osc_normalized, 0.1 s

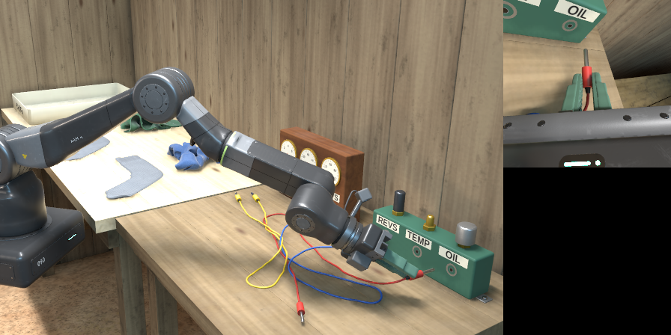R 970 -50 926, 87 6 -50, 41 -67 63, 12. Base. Camera 923 -1043 1474, -24 91 -34, 97 26 0

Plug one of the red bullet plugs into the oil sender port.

[0.032, 0.017, -0.013, -0.088, -0.054, 0.051, 1.00, 0.000, 0.000, 0.000]
